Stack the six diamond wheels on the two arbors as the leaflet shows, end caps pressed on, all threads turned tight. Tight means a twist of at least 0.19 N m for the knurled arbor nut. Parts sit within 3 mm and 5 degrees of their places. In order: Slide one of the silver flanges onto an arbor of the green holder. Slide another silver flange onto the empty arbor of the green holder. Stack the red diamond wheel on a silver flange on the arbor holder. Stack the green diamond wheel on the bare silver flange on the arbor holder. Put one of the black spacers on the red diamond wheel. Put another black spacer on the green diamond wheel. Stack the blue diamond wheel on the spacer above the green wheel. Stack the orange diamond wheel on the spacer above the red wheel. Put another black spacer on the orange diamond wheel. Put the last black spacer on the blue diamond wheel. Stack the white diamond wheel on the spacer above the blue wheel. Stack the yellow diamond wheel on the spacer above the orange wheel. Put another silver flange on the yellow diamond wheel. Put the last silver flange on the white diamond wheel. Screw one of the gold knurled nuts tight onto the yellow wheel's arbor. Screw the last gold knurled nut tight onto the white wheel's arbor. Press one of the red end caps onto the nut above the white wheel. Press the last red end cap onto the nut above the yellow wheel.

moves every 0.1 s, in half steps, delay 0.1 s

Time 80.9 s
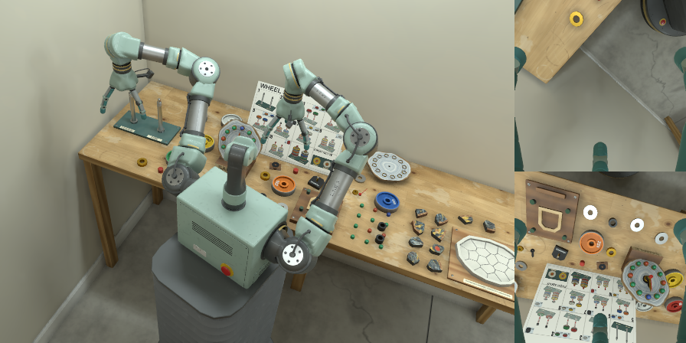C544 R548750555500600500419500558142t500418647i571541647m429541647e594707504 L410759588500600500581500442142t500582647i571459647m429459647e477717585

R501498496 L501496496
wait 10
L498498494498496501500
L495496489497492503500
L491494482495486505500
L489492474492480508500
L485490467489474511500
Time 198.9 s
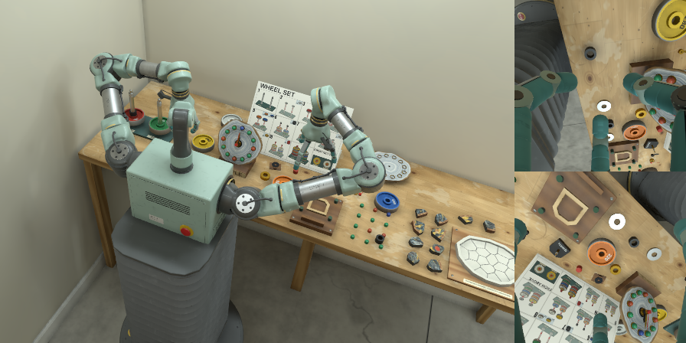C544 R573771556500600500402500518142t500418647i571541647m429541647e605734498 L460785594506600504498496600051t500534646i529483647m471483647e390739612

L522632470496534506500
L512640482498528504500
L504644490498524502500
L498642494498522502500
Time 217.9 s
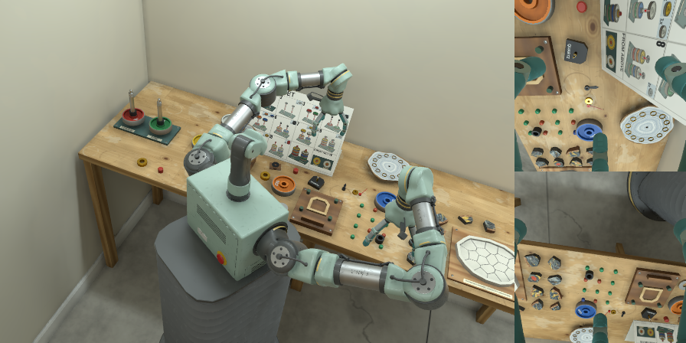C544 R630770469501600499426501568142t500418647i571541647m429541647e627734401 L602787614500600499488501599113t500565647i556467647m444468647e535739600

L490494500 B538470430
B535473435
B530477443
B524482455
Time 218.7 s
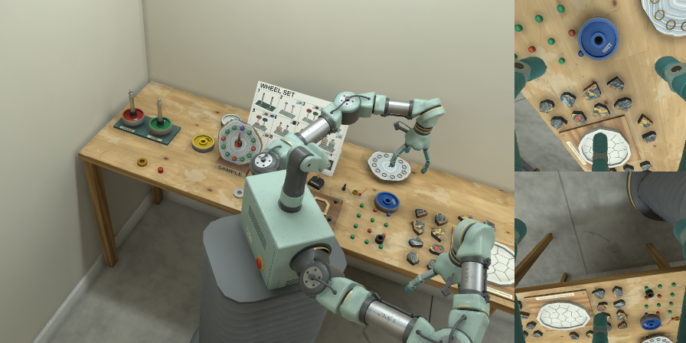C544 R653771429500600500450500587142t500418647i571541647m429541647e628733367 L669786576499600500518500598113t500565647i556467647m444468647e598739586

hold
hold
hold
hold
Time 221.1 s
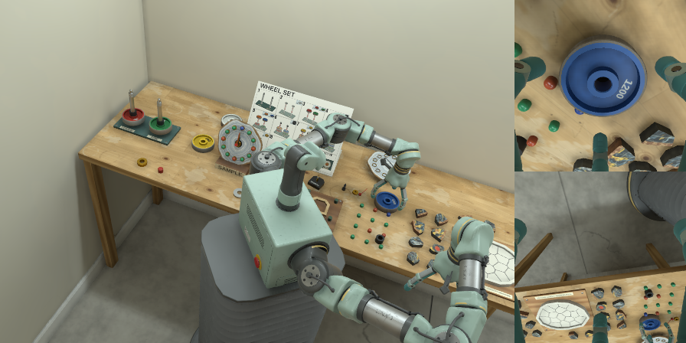C544 R652771430500600500450500586142t500418647i571541647m429541647e629734367 L666836576500600500550500587113t500565647i556467647m444468647e597768593

hold
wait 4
L498496499
hold
hold
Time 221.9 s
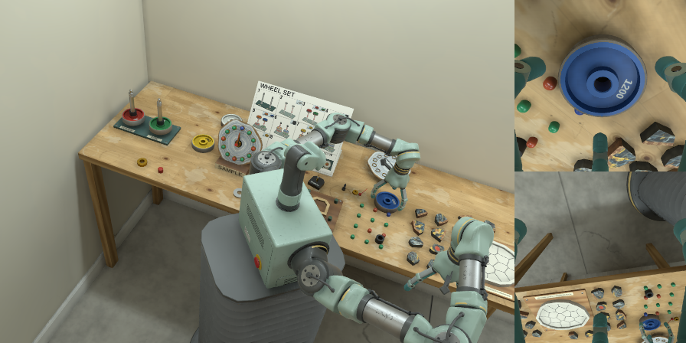C544 R652771430500600500450500586142t500418647i571541647m429541647e629734367 L666836576500600500550500586113t500565647i556467647m444468647e597768593

hold
L497508503
L498516506497500500500
L496526505
L497526503
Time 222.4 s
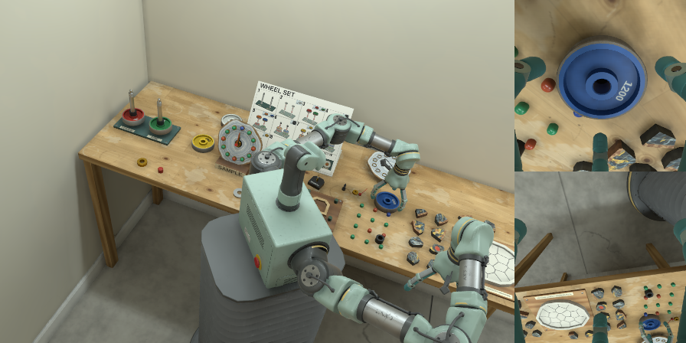C544 R652771430500600500450500586142t500418647i571541647m429541647e629734367 L666838577500600500550500586113t500565647i556467647m444468647e597769593

L496526502500500500500
L496522502
L497514500
L497506500
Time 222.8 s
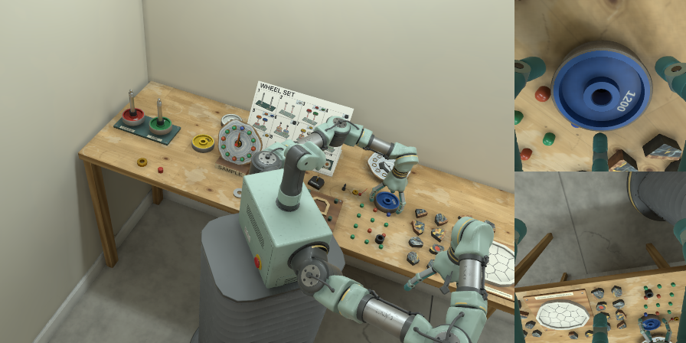C544 R652771430500600500450500586142t500418647i571541647m429541647e629734367 L666842577500600499550501586113t500565647i556467647m444468647e597772593

hold
Lt500494500i498502500m503502500
Lt500486500i491506500m510506500
hold
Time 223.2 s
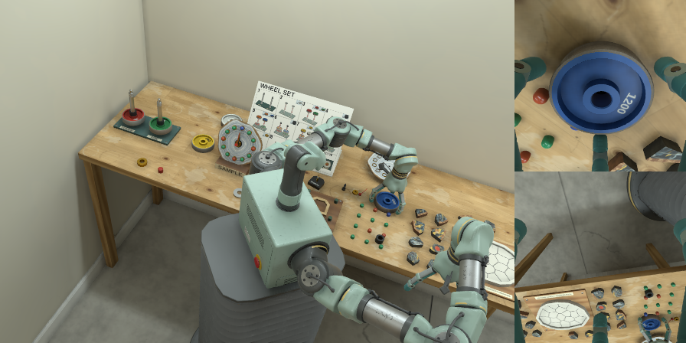C544 R652771430500600500450500586142t500418647i571541647m429541647e629734367 L666843577500600500550500586110t500562647i555468647m446469647e598772593

Li491505500m510506500
Lt500507500i500499500m500500499
Lt500501500i492505500m509505500
Lt500492500i483510499m518510499
Lt500483499i475514496m525514496
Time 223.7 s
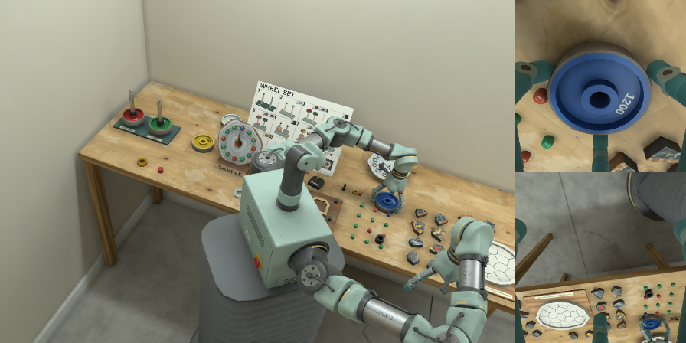C544 R652771430500600500450500586142t500418647i571541647m429541647e629734367 L666843577500600500550500586098t500558647i549472647m451472646e598772593

hold
Lm523512496
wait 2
L497482500
L496468502
L493446502500498500500
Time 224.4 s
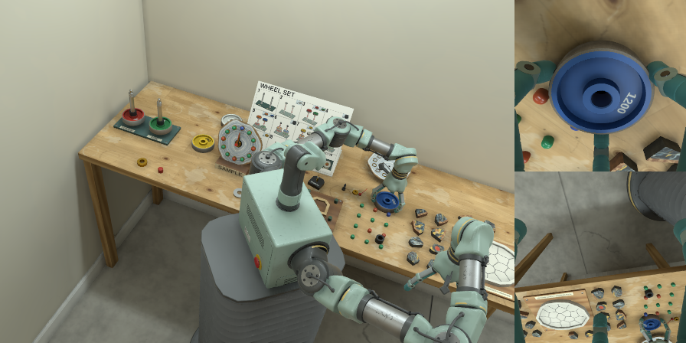C544 R652771430500600500450500586142t500418647i571541647m429541647e629734367 L666843577500600500550500586093t500556647i548474647m453475647e597772593

L485434508500494500500
L465428520500490500500
L443432535500484500500
L416444552500480500500
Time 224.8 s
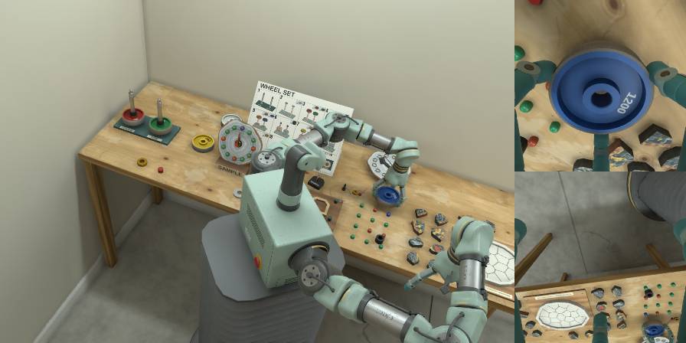C544 R652771430500600500450500586142t500418647i571541647m429541647e629734367 L664834578500600500548500588093t500556647i548474647m453475647e595767595

L400456564500478500500
L390458569500476500500
L390450569500474500500i476510496m524510496
L393438566500474500500
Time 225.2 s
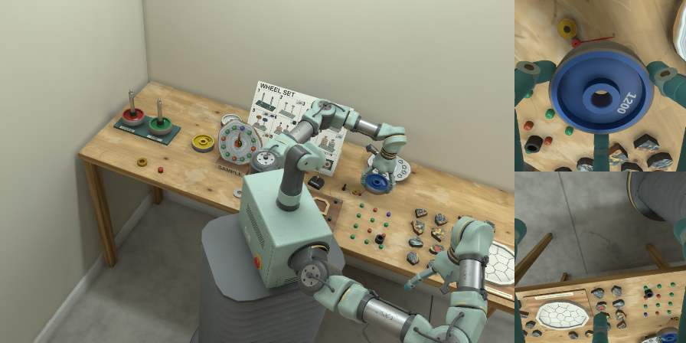C544 R652771430500600500450500586142t500418647i571541647m429541647e629734367 L650826587500600500537500593093t500556647i548474647m453475647e581762606

L396428563500474500500
L400422561499476502500
L402418558499476502500
L405416558499476502500
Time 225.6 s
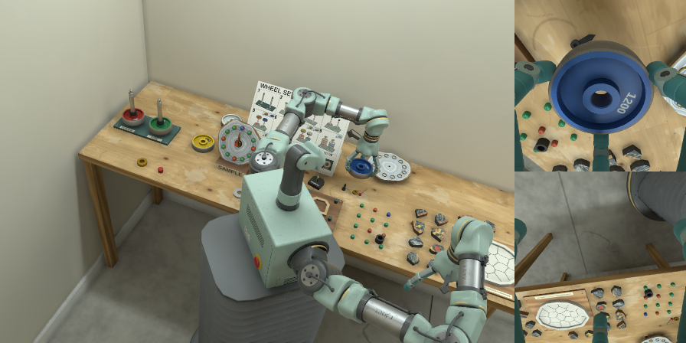C544 R652771430500600500450500586142t500418647i571541647m429541647e629734367 L631814599501600500522500598093t500556647i548474647m453474647e560756616

L405414558500476500500
L405414558500474500500
L405414558500476500500
L410418552502476501500
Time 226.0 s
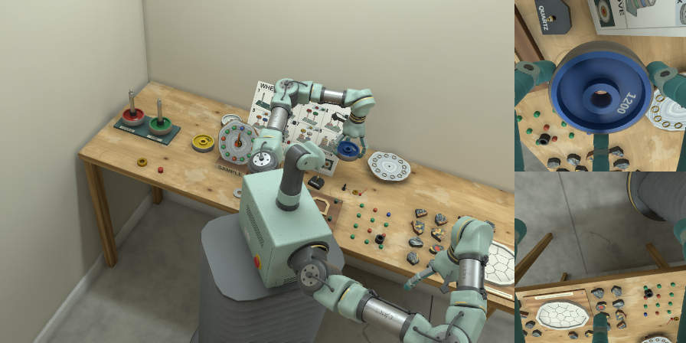C544 R652771430500600500450500586142t500418647i571541647m429541647e629734368 L618802608501600500510500600093t500556647i548474647m453474647e548752619

L419426549500480503500
L436438537500484503500
L452454528500488500500
L470468516500492500500
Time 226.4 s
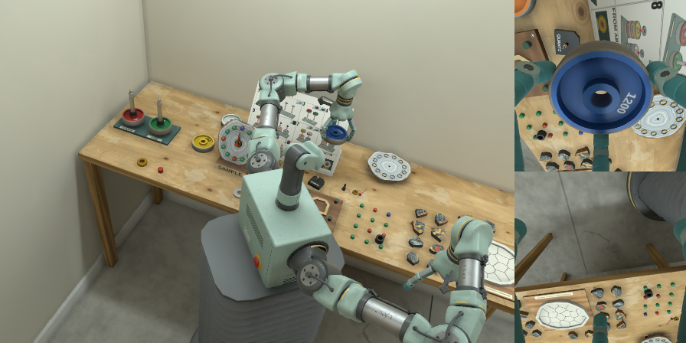C544 R652771430500600500450500586142t500418647i571541647m429541647e629734368 L604791617500600500497500600093t500556647i548474647m453474647e536749620

L481480510
L489488504
hold
hold
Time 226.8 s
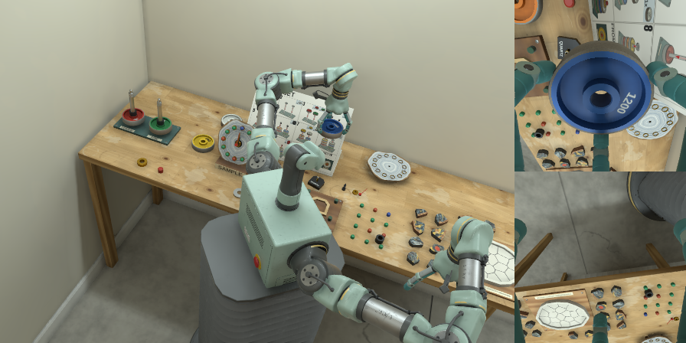C544 R652771430500600500450500586142t500418647i571541647m429541647e629734368 L600787619500600499494501600093t500556647i548474647m453474647e533748620

hold
hold
Li475510496
L500496497
L501496496
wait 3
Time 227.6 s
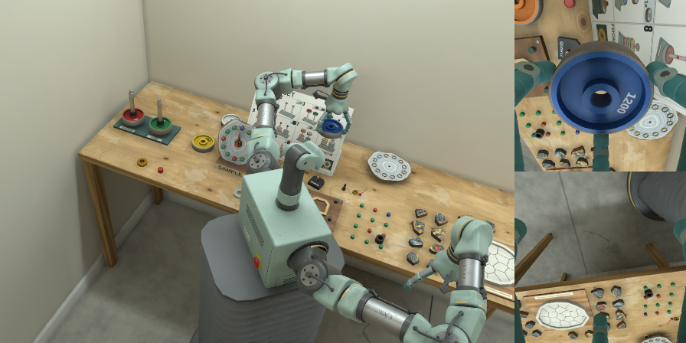C544 R652771430500600500450500586142t500418647i571541647m429541647e629734368 L601787619500600499494501600093t500556647i548474647m453474647e533748620

hold
B498502500
B491508502
B481516504
B471524505
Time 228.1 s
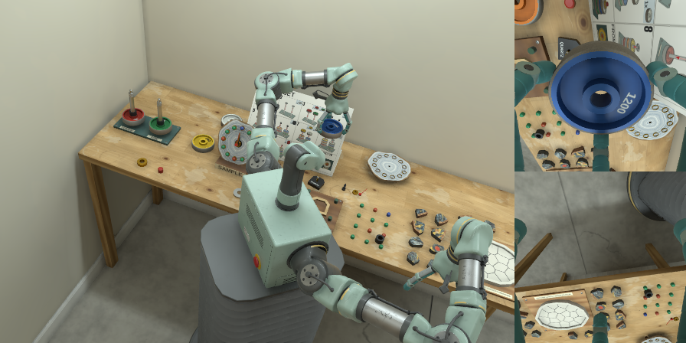C544 R652771431500600500450500586142t500418647i571541647m429541647e627734368 L600787619500600500494500600093t500556647i548474647m453474647e531748620

B463531506
B457536508
L493496502 B453540509
B451541510
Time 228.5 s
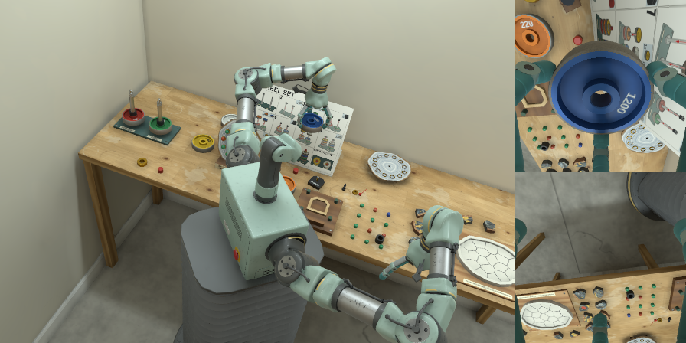C544 R633770439500600500448500585142t500418647i571541647m429541647e611734376 L577787627500600500492500600093t500556647i548474647m453474647e509748626

B452541509
B454538509
B459534508
Li475509496m525510496 B465529507
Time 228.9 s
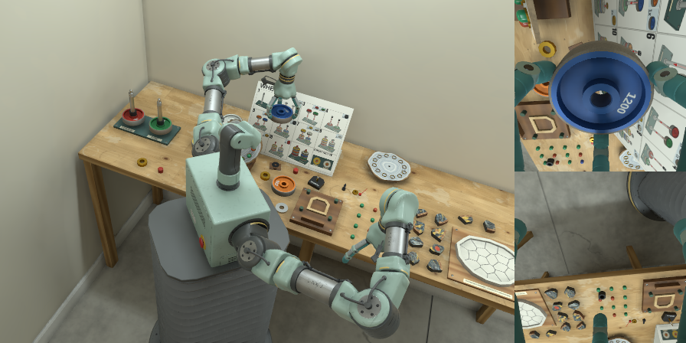C544 R608770452500600500446501584142t500418647i571541647m429541647e588734387 L548787637500600499489501599093t500556647i548474647m453474647e480748634

B474522505
B483514503
B493506502
B499502507
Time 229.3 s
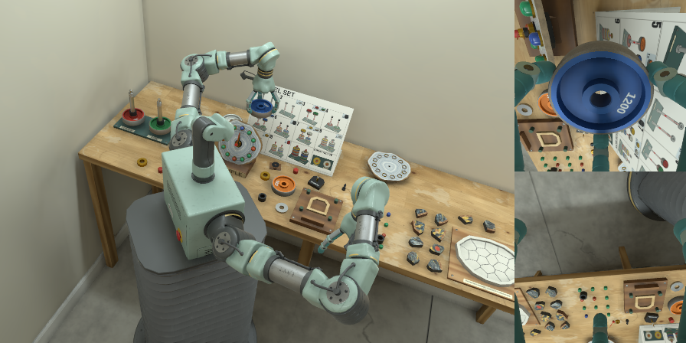C544 R593770458501600500444501583142t500418647i571541647m429541647e575734393 L530787643501600499488501599093t500556647i548474647m453474647e464748638

B500501519
B499502533
B498503546
B497504557
